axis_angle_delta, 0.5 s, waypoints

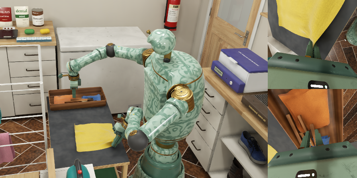R 524 -369 57, 0 0 -100, -10 -100 0, 18. L 364 119 23, 50 5 -86, -86 -1 -50, 2. Base. Camera 712 1371 1132, -28 -82 -50, -96 28 8

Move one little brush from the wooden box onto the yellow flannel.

right position: 0.4 -0.3 -3.0; rotation: -0.21 0.08 -0.98 0.9
left position: 0.0 0.0 0.0; gripper: 0.0
base: 0.0 0.0 0.0
